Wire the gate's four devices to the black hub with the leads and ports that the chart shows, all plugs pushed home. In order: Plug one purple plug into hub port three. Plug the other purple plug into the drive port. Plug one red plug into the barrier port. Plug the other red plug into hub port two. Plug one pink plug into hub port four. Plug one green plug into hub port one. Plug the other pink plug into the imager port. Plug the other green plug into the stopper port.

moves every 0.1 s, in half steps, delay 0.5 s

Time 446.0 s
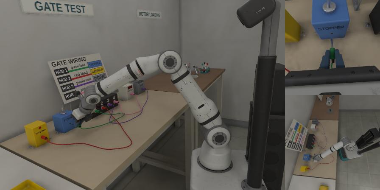C517 R402607493447577534554500584013e520530467

R472498517
R470498519
R475500516
hold
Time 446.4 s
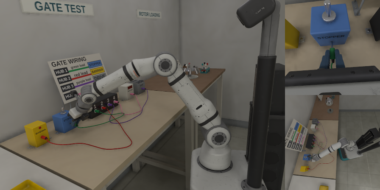C517 R397607496447577535554499584013e516532468

hold
R495500503
R500500500
R501500498
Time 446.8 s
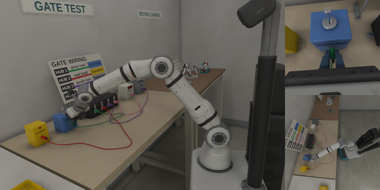C517 R394607498448578535554499584013e513534469

hold
R501498498
hold
R501498498499500502517
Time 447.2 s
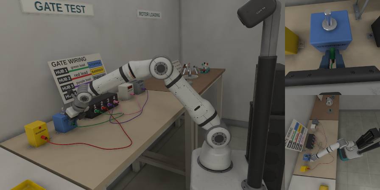C517 R394607498448578535554499584013e513534469

hold
hold
R500500500500500500500
R502498499
R515482492
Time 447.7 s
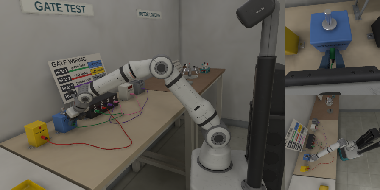C517 R394607498447577535554499584013e514534469

R530464483
R542450475
R545446471
R548438468
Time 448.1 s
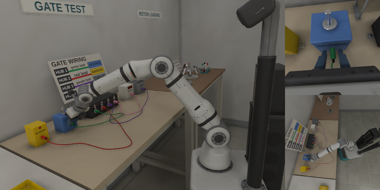C517 R394607498447577535554499584030e514534469

R550432468
R553430467
R550434470
R540446476
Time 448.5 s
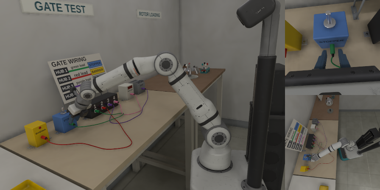C517 R399601495447577535554499584030e520530467

R528462483
R513480491
hold
hold
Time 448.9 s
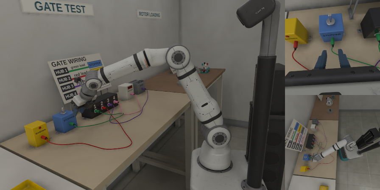C517 R409587489446577535554499584030e532524465

hold
hold
R500500500
hold
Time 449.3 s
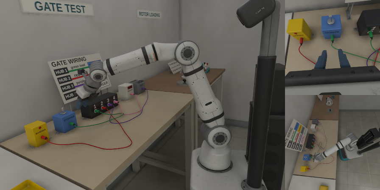C517 R415579485447577535554499584030e539521464

hold
hold
hold
hold
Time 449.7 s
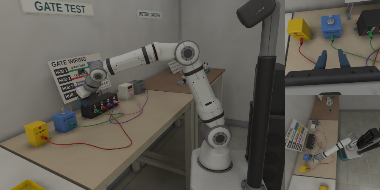C517 R415579485447577535554499584030e539521464

hold
hold
hold
hold
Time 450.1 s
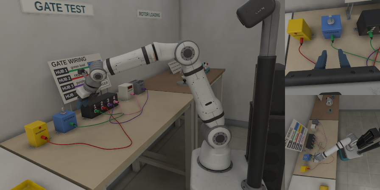C517 R415579485447577535554499584030e539521464

done
